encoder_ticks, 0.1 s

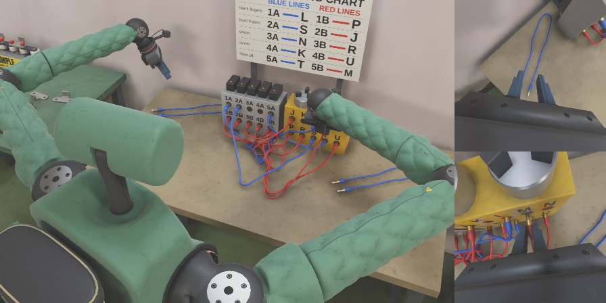R joints 96 29 -100 97 68 -66 61, 893 1 120, 48 12 -87, 25 -97 0, 12. L joints 105 78 -102 92 105 -70 -29, 784 635 180, 32 -27 -91, -64 -76 0, 27. Torso joints 628. Base. Camera -256 -527 1076, 58 49 -65, 62 -78 -3
3138,2378,913,3155,2818,1299,2738,12,3240,2940,886,3093,3237,1256,1719,27,628,0,0,2048

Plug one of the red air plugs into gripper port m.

3143,2373,908,3148,2824,1304,2735,0,3242,2940,887,3093,3238,1254,1720,27,625,0,0,2048
